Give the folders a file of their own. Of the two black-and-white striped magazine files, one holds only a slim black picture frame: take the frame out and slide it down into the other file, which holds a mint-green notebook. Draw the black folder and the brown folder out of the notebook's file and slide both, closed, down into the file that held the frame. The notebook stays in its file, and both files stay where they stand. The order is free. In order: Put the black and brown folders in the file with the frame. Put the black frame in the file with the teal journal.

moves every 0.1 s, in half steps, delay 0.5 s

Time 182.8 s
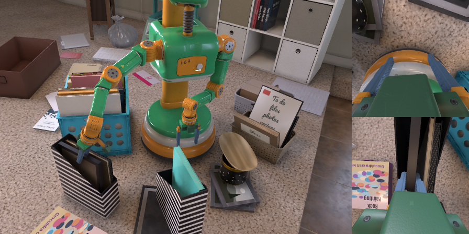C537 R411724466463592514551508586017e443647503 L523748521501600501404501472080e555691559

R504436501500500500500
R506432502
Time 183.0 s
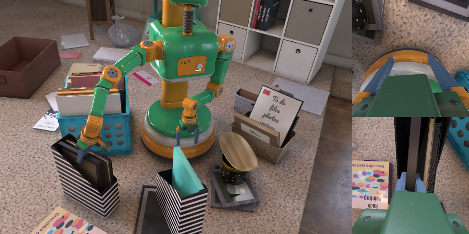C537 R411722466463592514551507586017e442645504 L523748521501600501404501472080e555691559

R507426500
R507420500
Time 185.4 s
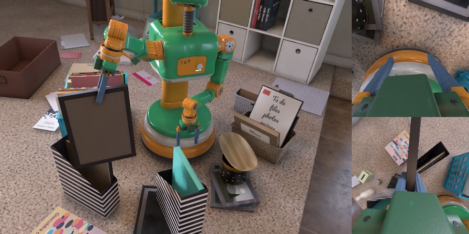C537 R443640452471593478460509591017e449609508 L523748521501600501404501472080e555691559

R570494500498440503500e500498503
R573496504499440502500e504496501
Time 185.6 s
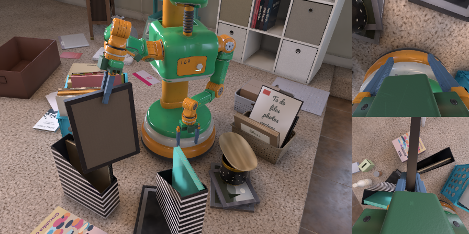C537 R448639449476593472441508580017e449609508 L523748521501600501404501472080e555691559

R576496507499438502500
R578496510499438502500
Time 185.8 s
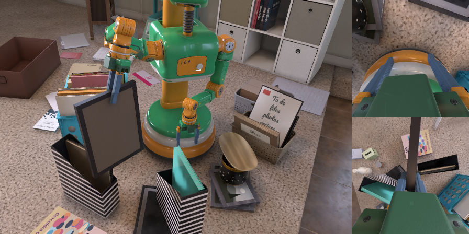C537 R455639448483593468424508564017e449609508 L523748521501600501404501472080e555691559

R583496514499438502500
R583498517497440500500
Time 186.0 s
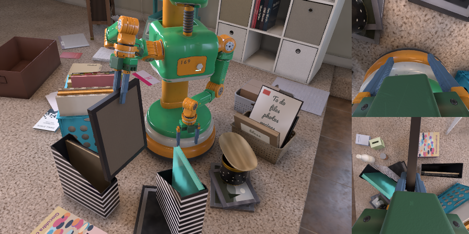C537 R462638448489593464411508546017e449609508 L523748521501600501404501472080e555691559

R581498517497442500500
R565498516498454499500
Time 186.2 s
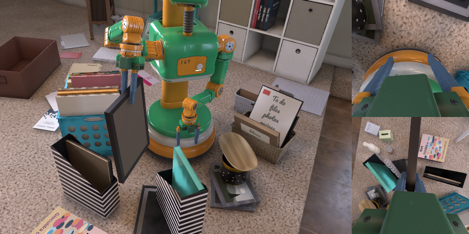C537 R469638448497593462404507526017e449609508 L523748521501600501404501472080e555691559

R547498513498468499500
R524498507498484499500
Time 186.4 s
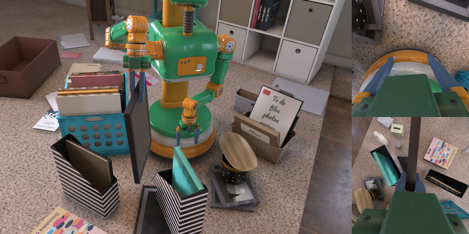C537 R475638448503592462401506508017e450609508 L523748521501600501404501472080e555691559

R508498503500494500500
hold
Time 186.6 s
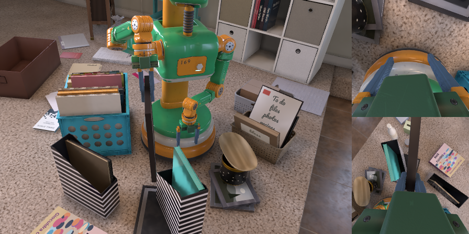C537 R484638450511592463401506487017e451609506 L523748521501600501404501472080e555691559

hold
hold
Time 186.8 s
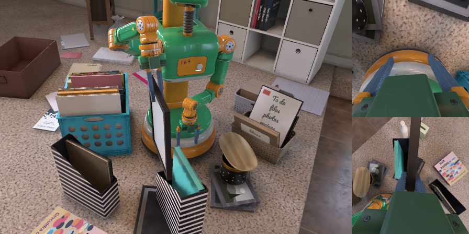C537 R491638451517592465405506469017e453609505 L523748521501600501404501472080e555691559

hold
R500498503
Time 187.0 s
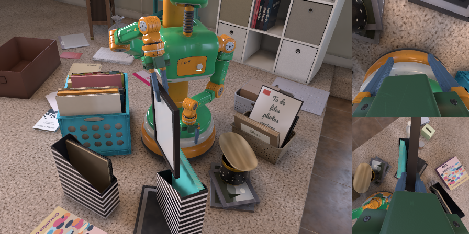C537 R494638452520592466408506462017e454610505 L523748521501600501404501472080e555691559

hold
hold
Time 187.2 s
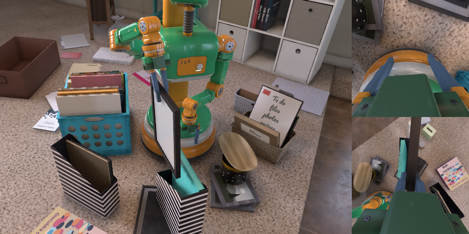C537 R494638452520592466408506462017e454610505 L523748521501600501404501472080e555691559

R500498503
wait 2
R509510494
R519526487497502500500
R529548476498502503500e514508488
R534562472
R534574468499500502500
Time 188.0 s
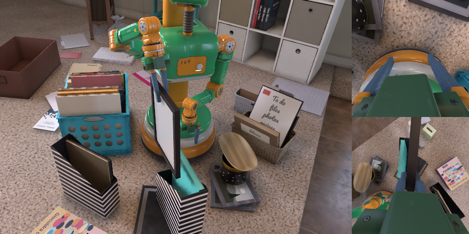C537 R494639452520592466408506462017e454610505 L523748521501600501404501472080e555691559

R531580466498500503500
R526584469
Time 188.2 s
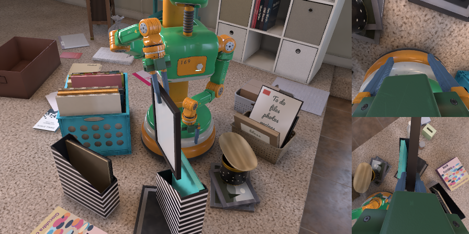C537 R496641450520592465408505462017e454611504 L523748521501600501404501472080e555691559

R520586475500500503500
R514590480
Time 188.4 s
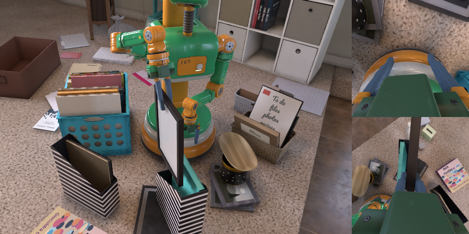C537 R500648447518592465407504463017e456612502 L523748521501600501404501472080e555691559

R508590486500500503500
R505594493e506536487
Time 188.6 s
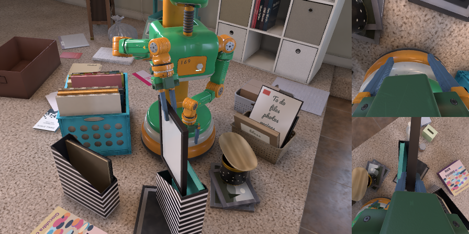C537 R503657443517591463407503463017e458616499 L523748521501600501404501472080e555691559

R503592500e508532489
R500582503
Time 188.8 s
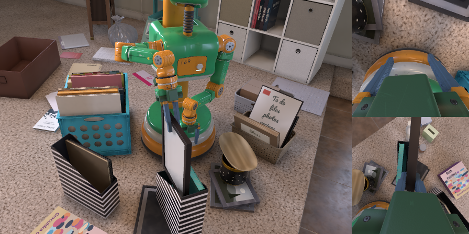C537 R505666439517591463407502463017e459619497 L523748521501600501404501472080e555691559

R501574506
R501564506
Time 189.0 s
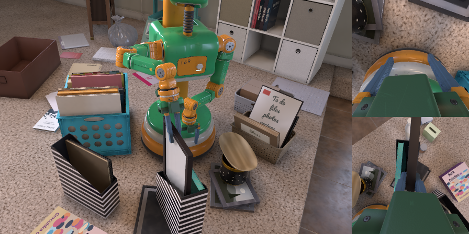C537 R506673438516591463407502463017e460621496 L523748521501600501404501472080e555691559

R500554503
R499544502
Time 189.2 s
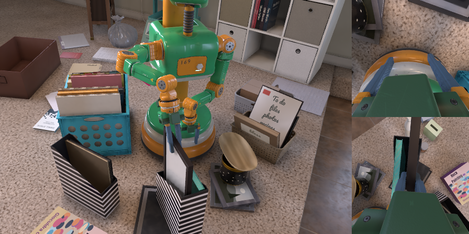C537 R506684437516591463407501463017e460626495 L523748521501600501404501472080e555691559

R500538503
R500532503500500503500
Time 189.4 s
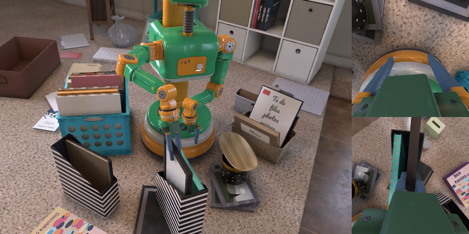C537 R506692437516591463407501463017e460629494 L523748521501600501404501472080e555691559

R500526503
R500518503
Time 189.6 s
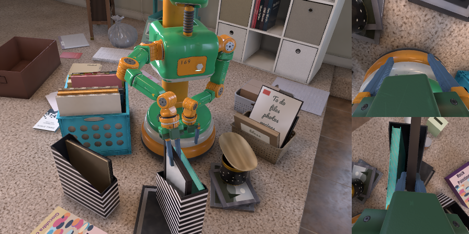C537 R507700437516592463407501463017e461634493 L523748521501600501404501472080e555691559

R500514503
hold
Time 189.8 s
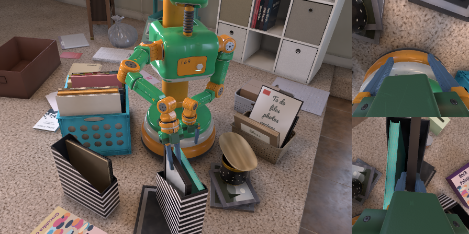C537 R507705437516592463407501463017e462636493 L523748521501600501404501472080e555691559

hold
hold
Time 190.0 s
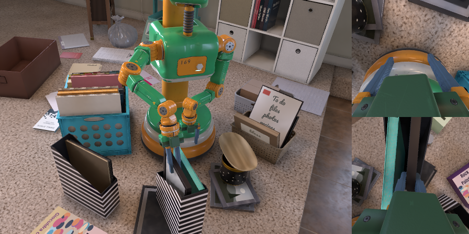C537 R507708437515592464407500463017e463637493 L523748521501600501404501472080e555691559

R500498500500500500510
hold
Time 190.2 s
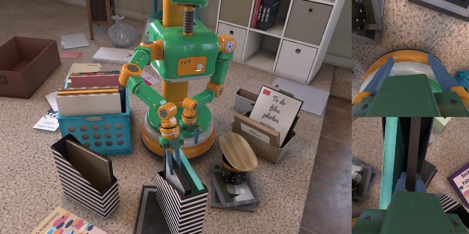C537 R507710437515592464407500463017e463638493 L523748521501600501404501472080e555691559

hold
hold
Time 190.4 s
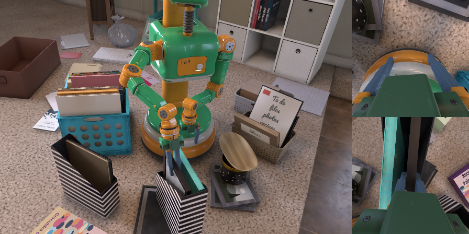C537 R507710437515592464407500463017e463639493 L523748521501600501404501472080e555691559

hold
hold
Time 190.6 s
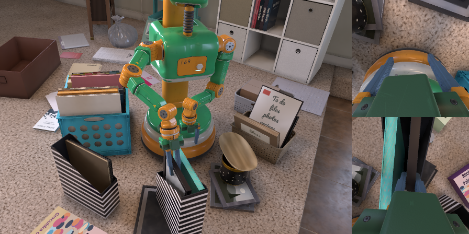C537 R507710437515592464407500463017e463639493 L523748521501600501404501472080e555691559

hold
hold
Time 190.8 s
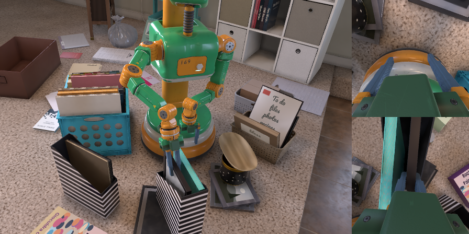C537 R507711437515592464407500463017e463639493 L523748521501600501404501472080e555691559

R500498503
R497486508
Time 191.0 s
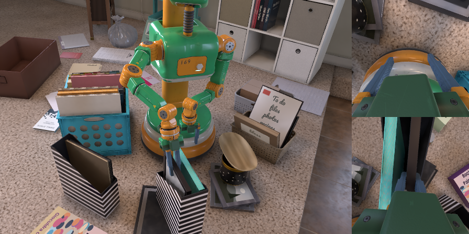C537 R507710437515592464407500463019e463639493 L523748521501600501404501472080e555691559

R495470514
R493452520e477466508
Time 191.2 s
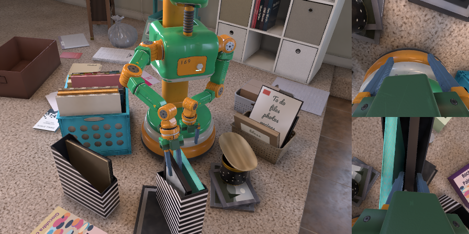C537 R507710437515592464407500463027e463639493 L523748521501600501404501472080e555691559

R490440525500500500515
R488428528
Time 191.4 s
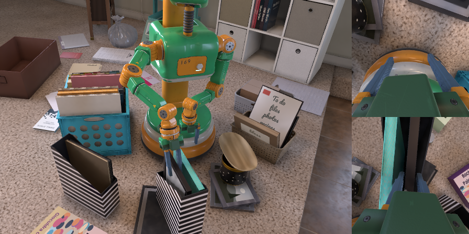C537 R507710437515592464407500463027e463639493 L523748521501600501404501472080e555691559

R488424531500500500529
R488422531
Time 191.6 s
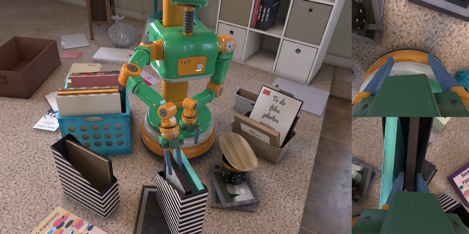C537 R506707438515592464407500463027e461637493 L523748521501600501404501472080e555691559

R488428531502500501507
R490442525
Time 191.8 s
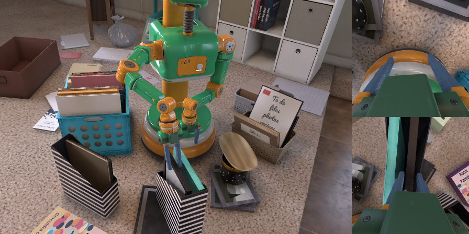C537 R505701441515592463407500463034e459633494 L523748521501600501404501472080e555691559

R493460517
R497480508
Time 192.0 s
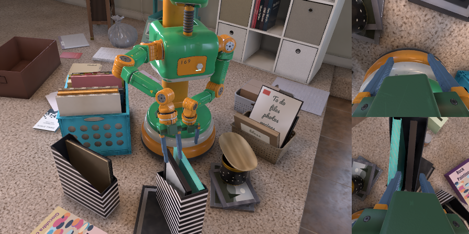C537 R504695443515592463407500463053e457631495 L523748521501600501404501472080e555691559

hold
R500498503
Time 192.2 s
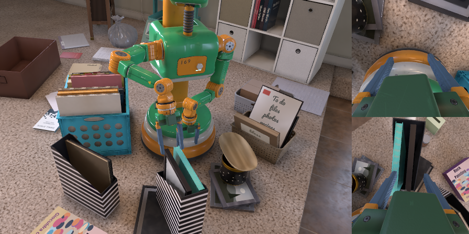C537 R503686447515592463407500463069e452626498 L523748521501600501404501472080e555691559

hold
hold
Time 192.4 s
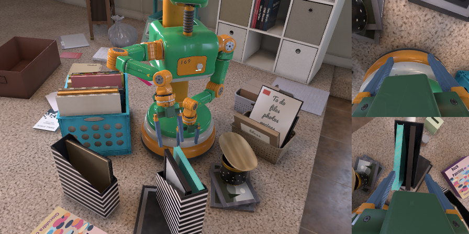C537 R502682448515592463407500463069e451625499 L523748521501600501404501472080e555691559

hold
hold
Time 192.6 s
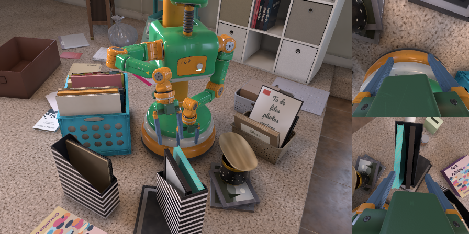C537 R502680449515592464407501463069e451624499 L523748521501600501404501472080e555691559

hold
hold
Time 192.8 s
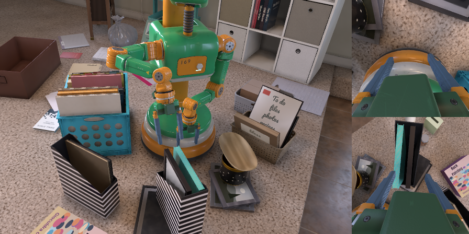C537 R502680449515592464407500463069e451624499 L523748521501600501404501472080e555691559

hold
hold
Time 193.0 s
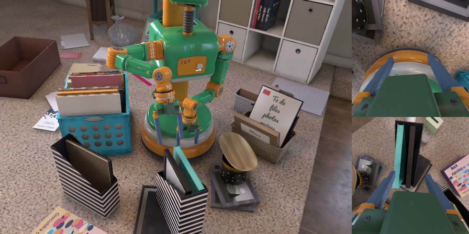C537 R502680449515592464407500463069e451624499 L523748521501600501404501472080e555691559

hold
hold
